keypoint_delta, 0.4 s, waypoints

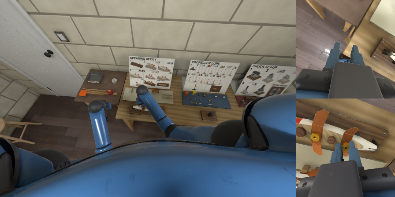R -41 758 356, -1 100 0, -92 0 -38, 17. L -313 706 318, -10 91 41, 97 0 25, 28. Camera 863, 0 87 49, 100 0 0

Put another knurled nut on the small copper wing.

R500511500484499494516499507
